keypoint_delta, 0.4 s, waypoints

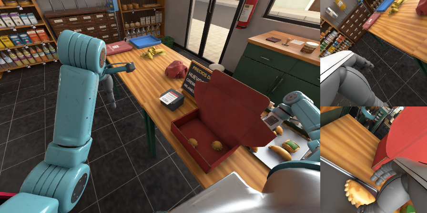R 480 569 340, 4 100 2, -94 4 -34, 59, tips 15 10 124, 21 84 125, 4 84 125. L -180 305 354, 0 100 0, 43 0 -90, 96, tips 15 12 123, 21 -106 124, 4 -106 125. Base. Head -26 46. Camera 637, 0 72 70, 100 0 0

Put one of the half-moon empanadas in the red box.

R500539499497499498507500501t500503500i500498500m500498500 L500500500 B500500500
